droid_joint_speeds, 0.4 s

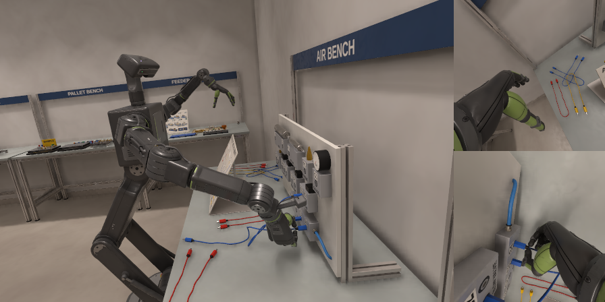R joints 67 59 -89 49 -54 51 -92, 585 -454 69, 52 77 -38, -2 -44 -90, 0, tips 19 36 107, 18 58 108, 7 44 75, -10 40 66, -21 39 60. L joints 106 86 -68 104 89 -91 18, 404 448 412, -1 -1 -100, -100 1 1, 96, tips 15 12 123, 21 -106 124, 4 -106 125, -13 -107 122, -28 -104 102. Torso joints 456. Base. Camera 398 -1228 554, 0 97 -25, 99 -2 -11

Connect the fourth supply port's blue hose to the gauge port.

[0.28, 0.38, -0.17, 0.60, -0.21, 0.08, 1.01, 0.85, 0.000, -0.012, 0.002, 0.000, 0.011, 0.001, 0.000, 0.000, 0.000, 0.000, 0.000, 0.000, 0.000, 0.000, 0.000, 0.00, 0.00, 0.00, 0.00, 0.00, 0.00, 0.00, 0.00, 0.000, 0.000, 0.000, 0.000, 0.000, 0.000, 0.000, 0.000, 0.000, 0.000, 0.000, 0.000, 0.000, 0.000, 0.000, 0.000, -0.001, 0.000, -0.002]
